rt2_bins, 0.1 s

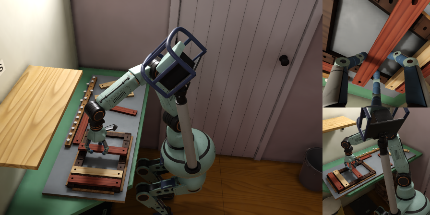R 383 215 81, 0 -1 -100, 12 99 -1, 54, tips 0 -33 149, 31 19 149, -30 19 148. Base. Camera 182 1256 1262, -7 -76 -65, -100 3 6

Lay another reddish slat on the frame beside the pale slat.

0 130 141 128 128 128 128 185 128 128 128 128 128 128 128 128 128 128 128 128
